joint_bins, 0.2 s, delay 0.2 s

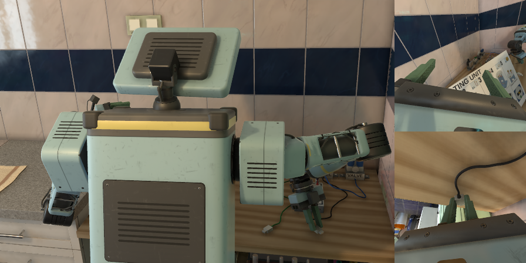R joints 103 61 -121 110 -98 87 13, 315 -405 37, -38 -31 -87, 63 -78 0, 19. L joints 37 28 13 115 -89 71 -59, 506 252 347, 56 -83 -7, -77 -49 -40, 110. Torso joints 474. Base. Camera -1038 -292 956, 90 18 -39, 17 -98 -6

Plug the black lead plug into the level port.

128 128 128 128 128 128 128 1 128 128 128 128 128 128 128 255 128 128 128 128
